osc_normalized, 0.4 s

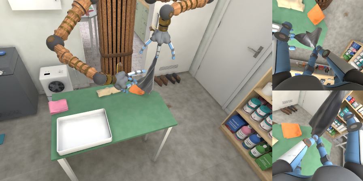R 634 -60 1110, -15 89 -43, 98 8 -18, 0, tips 0 -11 184, 116 0 177, 2 4 181, -115 0 177. L 580 113 1288, 0 0 -100, -87 50 0, 0, tips 0 6 182, 115 0 177, 0 -9 183, -115 0 177. Base. Camera 1398 -402 1860, -64 30 -70, 34 94 9

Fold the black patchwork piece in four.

[0.000, -0.002, 0.000, 0.000, 0.000, 0.000, 1.00, 0.000, 0.000, 0.000, 0.000, 0.000, 0.000, 0.000, 0.000, 0.000, 0.000, 0.000, 0.000, -0.005, -0.004, 0.001, 0.000, 0.000, 0.000, 1.00, 0.000, 0.000, 0.000, 0.000, 0.000, 0.000, 0.000, 0.000, 0.000, 0.000, 0.000, 0.000, 0.000, 0.000, 0.000]
